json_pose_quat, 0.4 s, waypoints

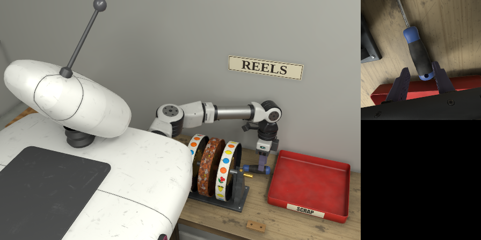R 758 -286 46, -18 1 -98, 98 -7 -18, 42. Base. Camera -238 -374 1009, 74 30 -60, 34 -94 -6
{"arm": {"position": [0.758, -0.286, 0.046], "rotation": [0.064, -0.727, -0.681, 0.064], "gripper": 0.042}, "base": [0.000, 0.000, 0.000]}

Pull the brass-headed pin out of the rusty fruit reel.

{"arm": {"position": [0.745, -0.285, 0.070], "rotation": [0.085, -0.937, -0.337, 0.046]}}
